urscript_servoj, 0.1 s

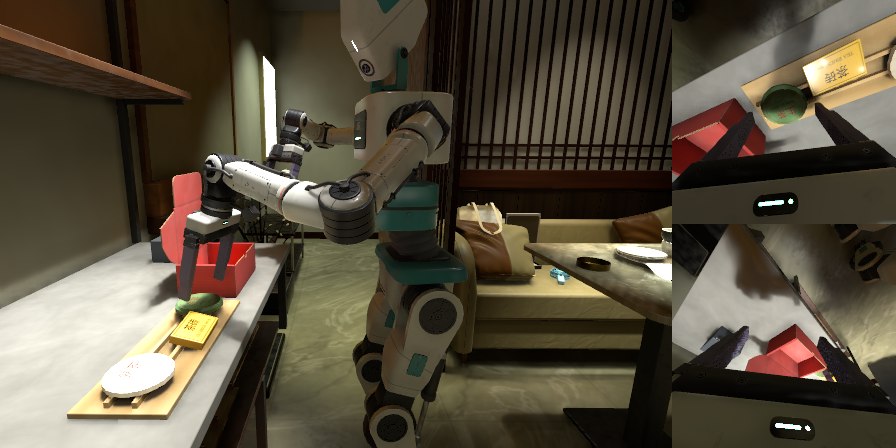R joints 89 63 -77 134 86 -82 35, 393 -180 217, 28 20 -94, -59 81 0, 128. L joints 49 45 -50 101 58 -88 22, 522 237 78, 25 -9 -97, 36 93 0, 113. Torso joints 388. Base. Camera 303 1023 373, -9 -97 -21, -100 9 1
servoj([1.5456, 1.0934, -1.3521, 2.3364, 1.4975, -1.4331, 0.6171]) # right
rq_move(0) # right
servoj([0.8571, 0.7897, -0.8790, 1.7689, 1.0160, -1.5399, 0.3797]) # left
rq_move(30) # left
set_torso([0.388])
set_base([0.000, 0.000, 0.0000])

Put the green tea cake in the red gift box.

servoj([1.5465, 1.0916, -1.3526, 2.3362, 1.4973, -1.4348, 0.6198]) # right
servoj([0.8548, 0.7903, -0.8812, 1.7621, 1.0188, -1.5308, 0.3575]) # left
set_base([0.000, 0.000, 0.0003])
